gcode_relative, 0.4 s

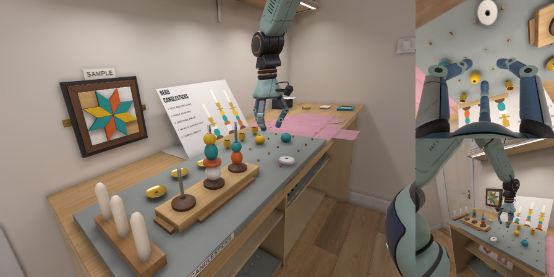R 416 -194 923, -1 1 -100, 78 62 0, 51, tips 0 -34 147, 29 17 147, -29 17 147. Base. Camera 87 421 1109, 68 -67 -31, -72 -69 -9

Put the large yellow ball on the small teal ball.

G91 G1 X55.7 Y-51.9 Z-23.4 A-0.1 B-0.1 C-7.4 S51.3
